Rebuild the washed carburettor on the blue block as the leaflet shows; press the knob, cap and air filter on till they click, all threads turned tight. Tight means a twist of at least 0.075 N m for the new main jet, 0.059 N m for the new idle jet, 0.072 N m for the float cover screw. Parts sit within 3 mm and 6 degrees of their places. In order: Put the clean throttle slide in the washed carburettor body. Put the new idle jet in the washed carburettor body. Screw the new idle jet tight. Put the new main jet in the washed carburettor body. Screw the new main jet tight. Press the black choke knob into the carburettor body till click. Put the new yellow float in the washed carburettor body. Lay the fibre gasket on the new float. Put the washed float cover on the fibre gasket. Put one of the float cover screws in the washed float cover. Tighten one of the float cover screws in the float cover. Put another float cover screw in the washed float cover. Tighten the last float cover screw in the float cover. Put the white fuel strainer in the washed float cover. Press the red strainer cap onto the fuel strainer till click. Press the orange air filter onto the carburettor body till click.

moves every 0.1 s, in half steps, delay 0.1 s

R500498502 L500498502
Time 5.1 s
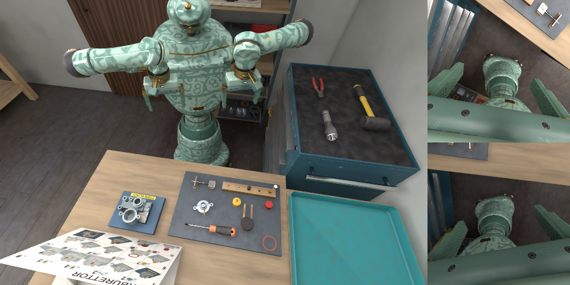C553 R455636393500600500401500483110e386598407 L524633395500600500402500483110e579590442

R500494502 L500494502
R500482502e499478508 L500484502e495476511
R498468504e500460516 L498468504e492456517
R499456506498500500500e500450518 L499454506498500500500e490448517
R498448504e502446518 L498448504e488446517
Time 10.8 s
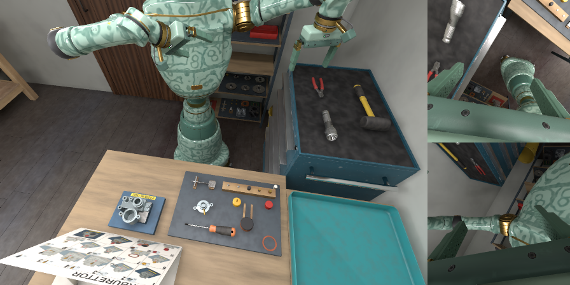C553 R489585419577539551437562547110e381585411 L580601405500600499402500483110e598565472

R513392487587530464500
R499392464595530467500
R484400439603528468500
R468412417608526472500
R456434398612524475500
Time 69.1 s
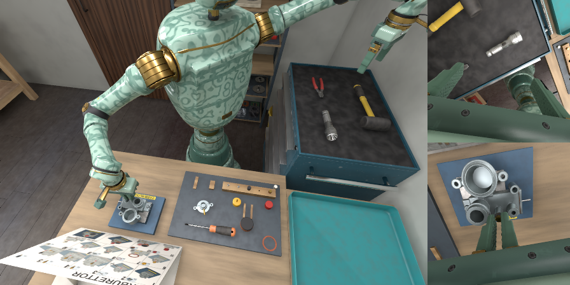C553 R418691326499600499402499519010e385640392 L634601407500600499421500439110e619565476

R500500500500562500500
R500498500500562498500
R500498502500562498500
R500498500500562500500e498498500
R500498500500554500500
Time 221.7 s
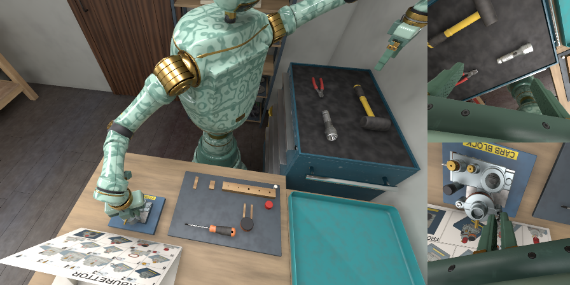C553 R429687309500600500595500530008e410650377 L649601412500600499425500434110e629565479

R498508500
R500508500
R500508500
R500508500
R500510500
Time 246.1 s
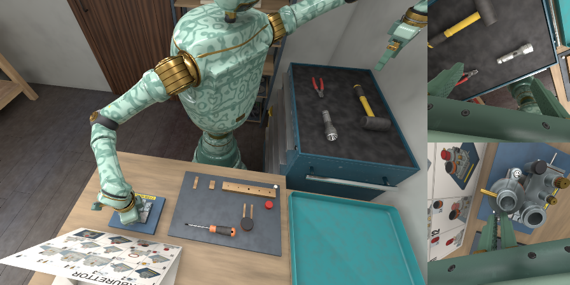C553 R429693309499600501471499596008e400636376 L649601412500600499425500434110e629565479

hold
hold
R498498500500500500510
R498498500500500500505
R500498500
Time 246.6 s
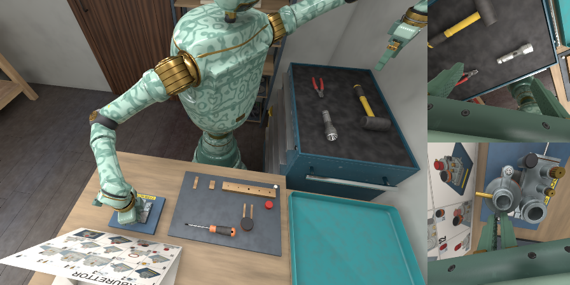C553 R429693309499600500475500597018e400636376 L649601412500600499425500434110e629565479

hold
R500500500500488500500
R500500500500450500500e504508502
R500500500500416500500
R500498500500400500500e506512501
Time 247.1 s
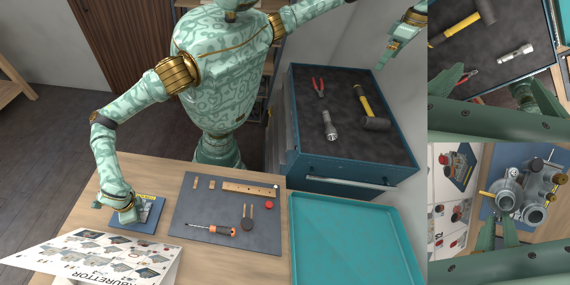C553 R429693309499600500451500587013e401637376 L649601412500600499425500434110e629565479

R500498500500398500500
R500500502500398500500e508512501
R500500502500398502500
R500500500500396502500e508510499
R500500500502396500500
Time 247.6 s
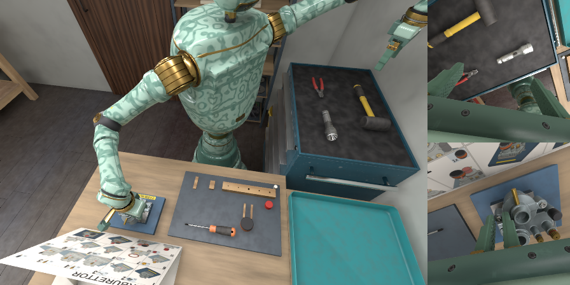C553 R429693309499600500400499507013e403640377 L649601412500600499425500434110e629565479

R500500500502398500500e506512501
R500500500500398500500
R500500502500398500500e508512503
R500498502500398500500
R500500500500398500500e508512501
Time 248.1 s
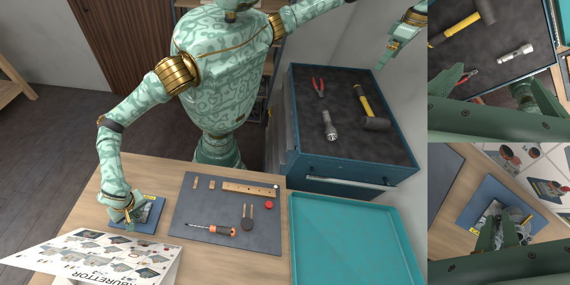C553 R429693309499600500440500420013e405643378 L649601412500600499425500434110e629565479

R498500500500398500500
R500500500500396500500e508512501
R500498500500396500500
R500500500500398500500e510514501
R500500502500398500500
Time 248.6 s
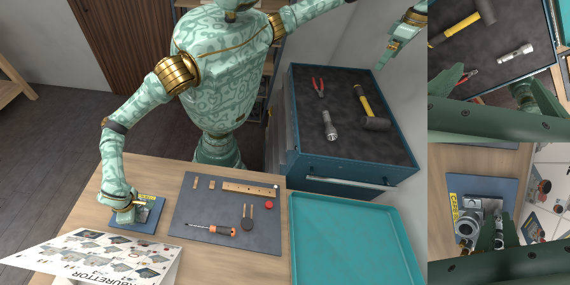C553 R429693309500600500534500406013e407646378 L649601412500600499425500434110e629565479

R500500502500398500500e510514503
R500500500500398500500
R500500500500398500500e510512501
R500498500500398500500
R500498500500398500500e512514503
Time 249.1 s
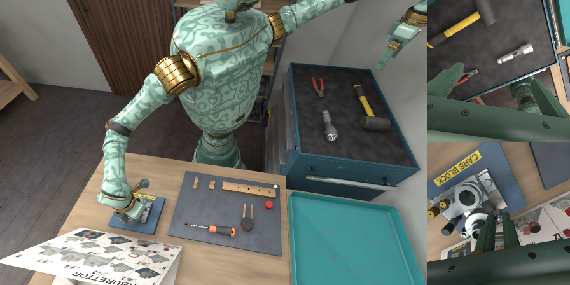C553 R429693309499600500597501477013e409649378 L649601412500600499425500434110e629565479

R500500500500408500500
R500500500500446500500
R498500502500482500500
hold
R500500500500502500487
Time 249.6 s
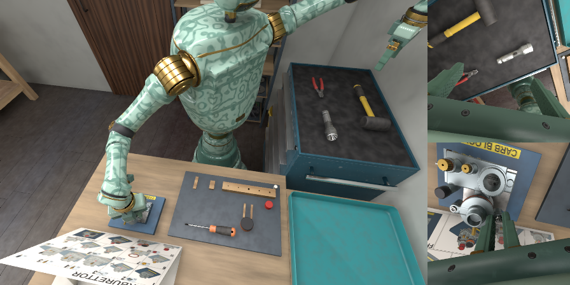C553 R429693309499600500595501531013e411651378 L649601412500600499425500434110e629565479

hold
hold
hold
R500500500500510500500
R500500500500548500500
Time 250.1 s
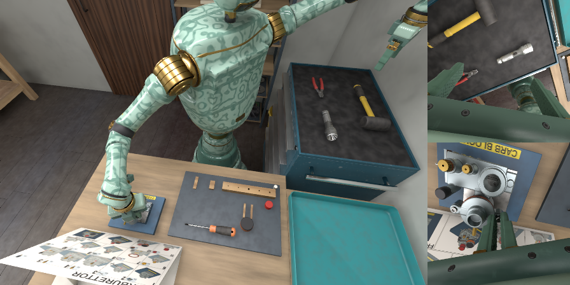C553 R429693309499600500596501527008e411651378 L649601412500600499425500434110e629565479

R500500500498586500500e494494501
R500500500498600500500
R500500500500602500500e492490499
R500498500500602500500
R500498500500602500500e492490499
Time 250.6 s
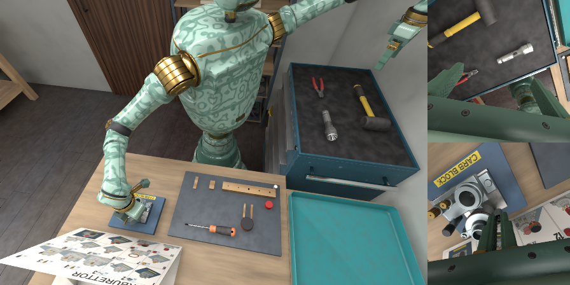C553 R429693309499600500580501440008e408648378 L649601412500600499425500434110e629565479

R500498500500602500500
R500498500500602500500
R500498500500602500500e492490499
R500498500500602500500
R500498500500602500500e494490499
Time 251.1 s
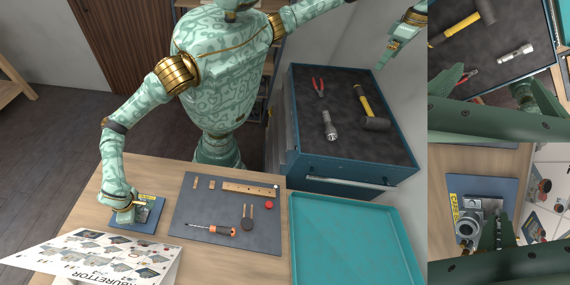C553 R429693309499600500494500400008e406645378 L649601412500600499425500434110e629565479

R500498500500604500500
R500498500500604500500
R500498500500602500500e494492499
R500498500500602500500
R500498500500602500500
